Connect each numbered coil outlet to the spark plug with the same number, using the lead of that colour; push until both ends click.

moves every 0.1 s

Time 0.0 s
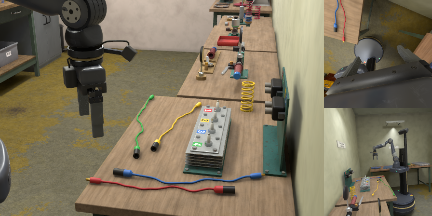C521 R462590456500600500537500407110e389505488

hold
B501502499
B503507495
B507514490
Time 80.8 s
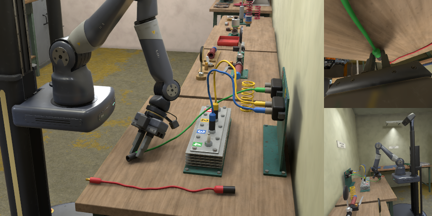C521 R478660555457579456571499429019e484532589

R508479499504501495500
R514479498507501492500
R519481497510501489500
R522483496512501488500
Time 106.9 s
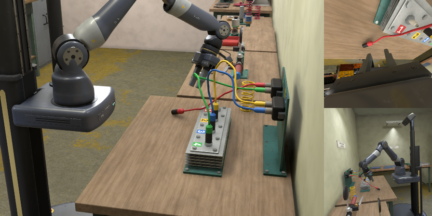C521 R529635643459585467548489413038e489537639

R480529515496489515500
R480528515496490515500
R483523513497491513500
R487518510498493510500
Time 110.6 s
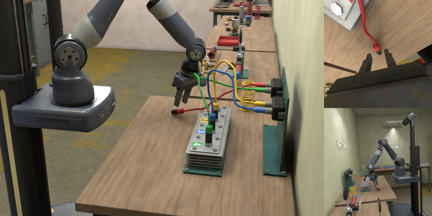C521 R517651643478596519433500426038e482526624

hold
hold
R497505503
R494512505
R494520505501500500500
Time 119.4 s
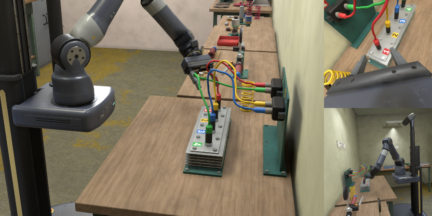C521 R542629633537561430411500454070e476527647

R489485517
R494492509
hold
R500499500
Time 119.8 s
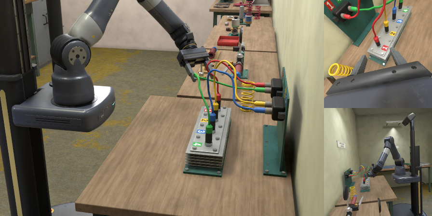C521 R539625639537561430411500454070e472525649

R500499499
hold
hold
hold
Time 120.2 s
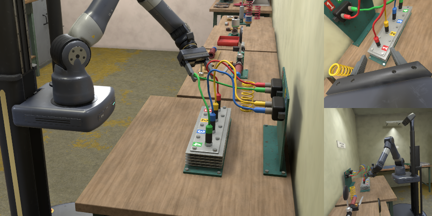C521 R539625639537561430411500454070e472525649

hold
hold
hold
hold
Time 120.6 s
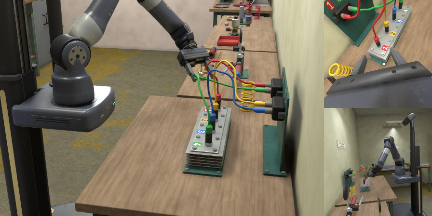C521 R539625639537561430411500454070e472525649

done
